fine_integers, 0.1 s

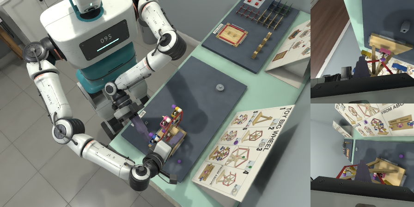R 570 28 186, -22 84 -50, 12 -48 -87, 0. L 487 -72 140, 90 -1 -43, -23 84 -50, 0. Base. Camera 744 -178 972, -39 24 -89, 60 80 -5
56979,2794,18571,-20806,-2628,1553,0,48711,-7218,13968,-5746,19481,-3781,0,0,0,0

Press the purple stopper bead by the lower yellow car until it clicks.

56985,2802,18607,-20813,-2636,1553,0,48573,-7287,14019,-5720,19478,-3799,0,-15,-3,2
